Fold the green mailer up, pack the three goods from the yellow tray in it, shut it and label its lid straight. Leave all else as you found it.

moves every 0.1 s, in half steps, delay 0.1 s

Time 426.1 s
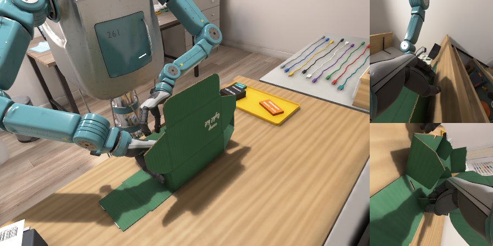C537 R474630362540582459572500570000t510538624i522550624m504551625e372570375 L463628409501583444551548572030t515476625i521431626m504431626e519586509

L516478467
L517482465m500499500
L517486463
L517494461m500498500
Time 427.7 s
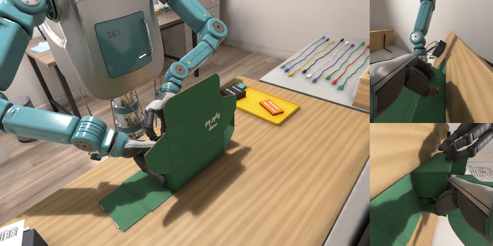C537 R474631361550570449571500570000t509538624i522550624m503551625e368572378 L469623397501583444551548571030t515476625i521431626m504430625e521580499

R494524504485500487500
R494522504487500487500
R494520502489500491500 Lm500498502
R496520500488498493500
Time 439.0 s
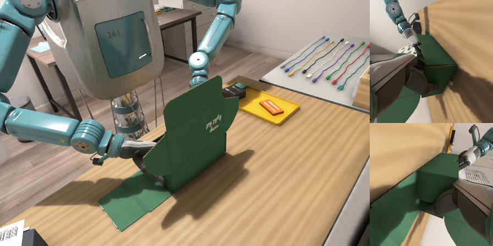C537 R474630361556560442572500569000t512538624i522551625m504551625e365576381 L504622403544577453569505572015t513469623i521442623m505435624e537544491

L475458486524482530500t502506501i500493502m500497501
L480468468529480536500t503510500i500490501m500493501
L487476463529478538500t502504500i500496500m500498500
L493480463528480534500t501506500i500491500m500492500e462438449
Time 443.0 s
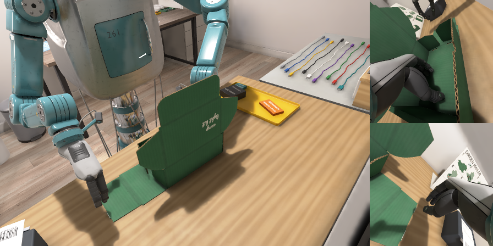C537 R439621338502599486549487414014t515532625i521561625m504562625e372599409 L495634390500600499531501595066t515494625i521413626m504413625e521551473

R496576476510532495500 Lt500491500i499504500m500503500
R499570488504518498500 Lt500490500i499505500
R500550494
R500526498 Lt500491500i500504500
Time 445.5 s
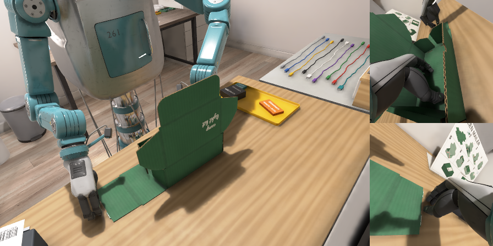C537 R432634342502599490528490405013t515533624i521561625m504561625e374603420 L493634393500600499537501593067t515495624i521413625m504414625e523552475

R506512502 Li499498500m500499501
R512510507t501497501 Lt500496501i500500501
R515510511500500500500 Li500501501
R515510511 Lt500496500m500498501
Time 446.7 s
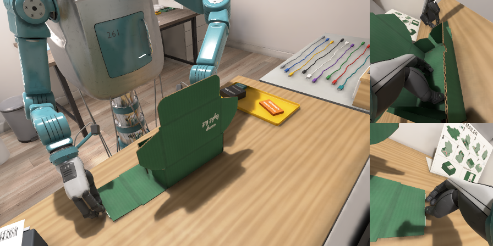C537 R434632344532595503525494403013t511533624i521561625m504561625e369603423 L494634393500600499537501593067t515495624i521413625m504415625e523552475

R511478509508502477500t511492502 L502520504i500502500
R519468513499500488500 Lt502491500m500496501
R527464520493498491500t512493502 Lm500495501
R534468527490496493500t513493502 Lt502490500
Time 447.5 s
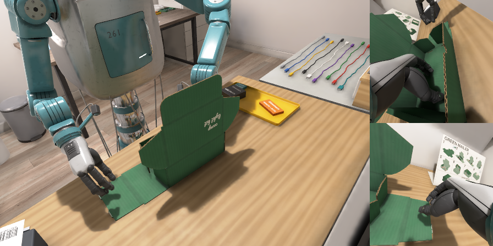C537 R442620352539592491529479406020t524526626i521561625m504561625e369604430 L494634393501600499537501593065t514494624i521414625m504413625e523551475

R530488534477492512500t492506498e491500513 Lm499496501
R530492532479494510500t496503499e495500514 Lm499496502
R519496519488496505500e497500508 Li500500501
R506500504496498502500t499501500
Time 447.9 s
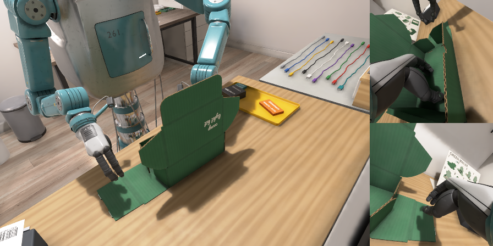C537 R447618358533592480534468412014t516532624i521561625m504561625e368604432 L494634393501600499537501593065t514493624i522414625m504413625e523552475

Li500499500
hold
R496502494500498500500t500497500i500503500m500503500 Li499498499m500495501
R478504476500492504500t500496500i500505500m500504500 L496526502e490508493
R474506474t500496500i500504500 Lt503493501
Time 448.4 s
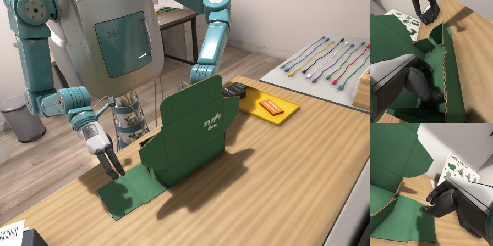C537 R446618358533592480536468412016t515531624i521562625m504563625e365603430 L494634393500600499537501593064t515492624i521413625m504414626e523551475

R487504485502496502500 Li500501500
hold
hold
Lm500493501
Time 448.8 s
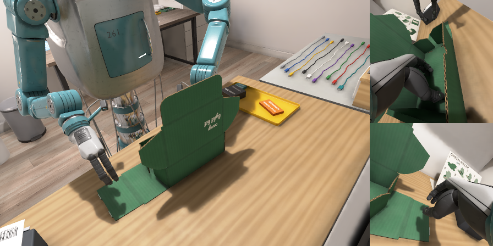C537 R443618355531593481539469413022t515528624i521565625m504565625e363602428 L494634393501600499537500593064t515493625i521413625m504414625e523551474

L500502498500500500500t503493500
hold
Lt501498499
Lt498505499m500499500
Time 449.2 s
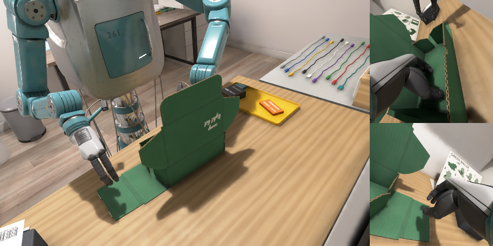C537 R443618355531593481539469413022t515528624i521565625m504565625e363602428 L494633392501600499537500593060t518486625i521414625m504410626e523550474

Lt498507499
R496502496 L500508500t498506500m501500500
R485500487500496502500 L498520504502500502500m501501500
R476502478498488506500t500499500i500501500m500501500 L495532508504500502500
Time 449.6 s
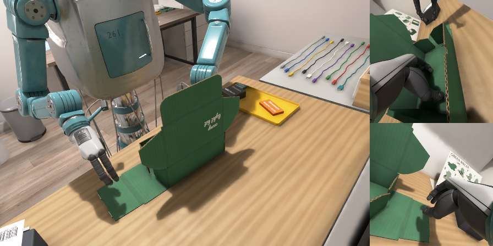C537 R443618354532593481539469413022t515528624i521565625m504565625e362601426 L494634392500600498537501593065t516492624i521414625m504411625e523551474

R474508470497474514500 L495534510m500501500
R479516464498462522500
R483520465498456524500 Lm501501501
R486528471498460522500 Li501499501
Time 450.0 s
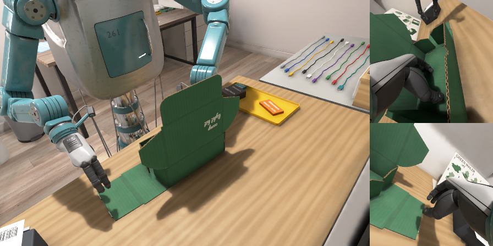C537 R437620348524596485560474425024t515528624i521566625m504566625e350592411 L494634392500600499537501593066t515494624i521414625m504412625e522551474

R492548479499468518500 Lt500499501
R499564488499478512500
R500556494500490506500 Lm501501501
R500538498
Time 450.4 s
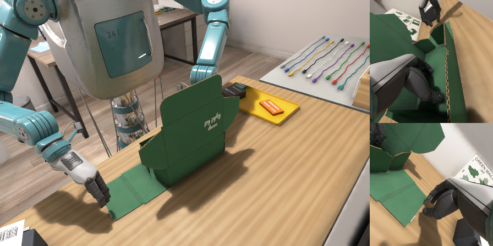C537 R435631345515598488577481439024t515527624i521566625m504566625e349587404 L494634392500600499536501593066t515494624i521414626m504412625e522551474

R502518498 Li501498500m501502501
hold
L497534512t501499500
hold
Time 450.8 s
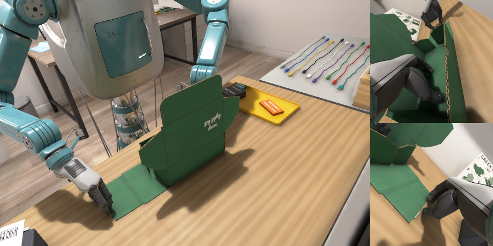C537 R435633345515598488577481440024t515528624i521566625m504566625e349587404 L494634392500600499536501593066t515494625i521414626m504412625e522551474

R502510500 Li500498499
R506510504
R512510507 Lm501503501
R513508509 Lt501498501i500501500
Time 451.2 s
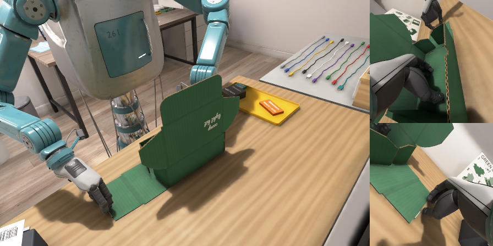C537 R436633345515598488577481440024t513528624i521566625m504566625e350588405 L494634392500600499536501593067t515494624i522412625m504412625e522552474

R511508509t503499501 Lm502503501
R508508507
hold
Rt504497501
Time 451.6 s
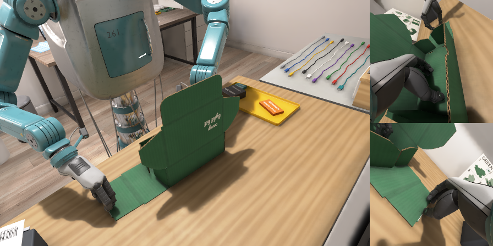C537 R437633347515598488578481440023t513529624i521566625m504566625e350589405 L494634392500600499536501593066t515494625i521413625m504413625e522551474

Rt505497501 Lt501497500
hold
Rt506497501 Lt502497500m501503501
R504510502
R506510504t506496501
R508508507502500496500t507496500 Lt502496501
R504504506509502487500
R500500504514504477500
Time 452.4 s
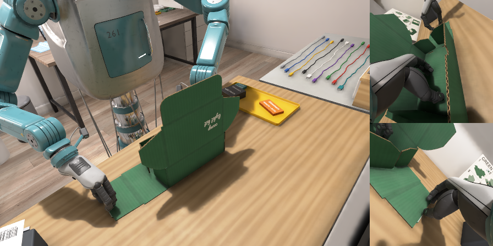C537 R437633347518598490577479439025t512527624i521566625m504566625e350588405 L494634392500600499537501593066t515495624i521413625m504413625e522551474

R498496502516504473500t509498501
R500492502516504471500t510499501 Lt502495500
R500490500516504471500t511501501 Lt502494500
R500492502516506471500t512503500 Lm500502501
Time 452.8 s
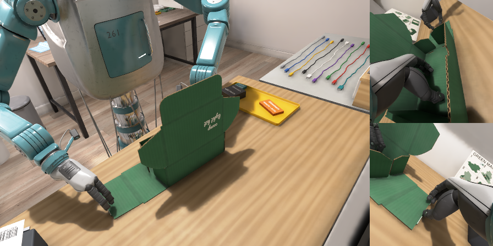C537 R437631347537593499571471435029t512523625i521566625m504566625e345584405 L493634392500600499537501593067t514495624i521413625m505414625e522551474

R502492502516506471500t512504500
R506488504516508475500t513505499 Lt503492501m500501502
R511478511511520483500t513506499
R519468517505532490500t514507499
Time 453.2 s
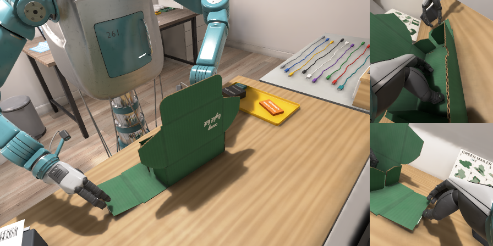C537 R436627346551586503561467428028t511523625i521566625m504566625e342583406 L493634392500600499537501593067t514496624i521413625m504414625e522551474

R525466520504540496500t516508499 Lt504491500
R519468511502544504500t499502500 Lt504490500m500500501
R517472513499542510500t492499500 Lm500500501
R521476520495538514500t491498500
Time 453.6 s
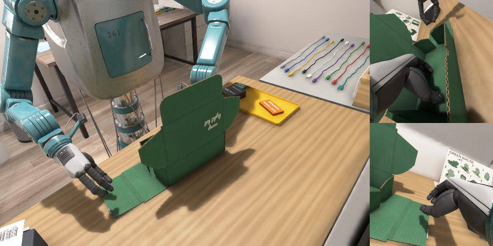C537 R440621350548587489538468413022t521529624i521566625m504566625e357600426 L494634392500600499537501593066t514495624i521413625m504413625e523551474

R526478526491528515500e576532558
R530482528489516515500e550518534 Lt504490500
R534490531489506515500e529508514
R534494529491502513500e516504503
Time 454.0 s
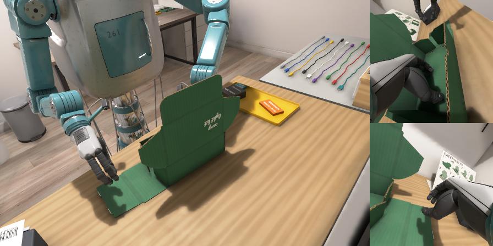C537 R446617356536590476529465411024t516528624i521566625m504566625e369604435 L494634392500600499537501593066t514494624i521413625m504413625e523551474

R521498516e506502498
Lt504490501
hold
Lt505489501m499501502
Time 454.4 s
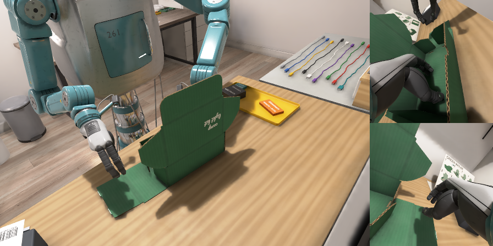C537 R448616358534591474530464412024t516528624i521566625m504566625e370605435 L494634392500600499537501593066t514494624i521413625m504413625e523551474

hold
hold
R502504498 Lt505489500
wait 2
Lt505488500
hold
R502504496t499498500i500502500m500502500 Lt506488500
R493502481t499492500i500507500m500507500
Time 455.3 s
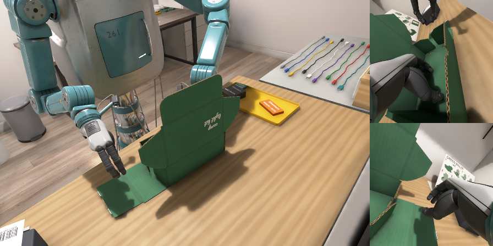C537 R448617358534591475530464412024t516527624i521567625m504567625e370605435 L494634392500600499538501593066t514494624i521413625m504413625e523551474

R479502460t499487500i500513500m500513500
R476506448501490508500t500483500i500516500m500516500 Lm500501501
R480510446503478516500t500482500i500518500m500518500 Lt506488500
R488512451507472521500t500482500i500518500m500518500
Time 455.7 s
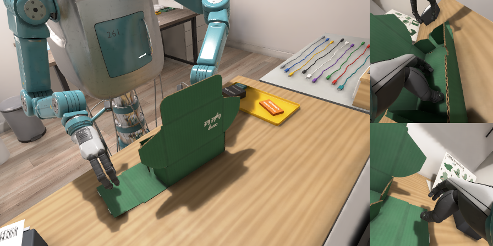C537 R444617350530593478539467414058t515510624i521584626m504584625e364602423 L494634392500600499538501593066t515494624i521413625m504413625e523551474

R493514459508470523500t500483500i500515500m500517500
R499514466508468523500i500510500
R500516470508466523500 Lt506487499
R500520472508466523500
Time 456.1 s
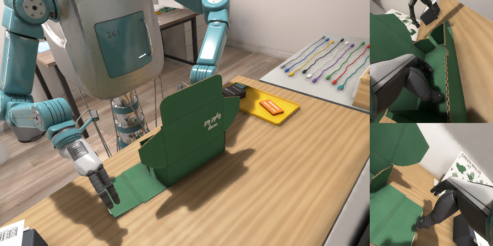C537 R442620343518598489562480424091t515494624i521600626m504600625e359593405 L494634392500600499537501593066t515494624i521413625m504413625e523551474

R502524474508468523500
R503538480505474518500
R503550488503484512500 Lt506488500
R502542494502492506500
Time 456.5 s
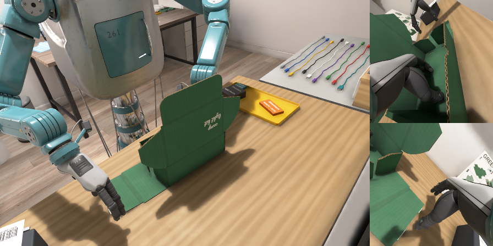C537 R442628339506600495577492437092t515493624i521600626m504601625e360588396 L494634392500600499537501593064t516492624i521413625m504413625e523551474

hold
R502506496
hold
Lt505490501
R502502498 Lm499502501
hold
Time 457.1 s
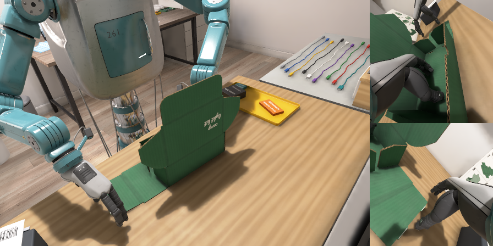C537 R442630339505600495578493438092t515493624i521600626m504601625e361588396 L494634392500600499537501593064t516492624i521413625m504413625e523551474

hold
R502508498
R502516498 Lt505491500
R502524498
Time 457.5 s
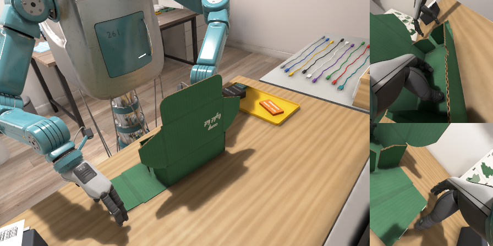C537 R442631339505600495578493438092t515493624i521600626m504601625e361588396 L494634392500600500538500593064t516492625i521413625m504413625e523551474

R502524498 Lt504491501m500502502
R502518498
Lt504492501
Lt504492500
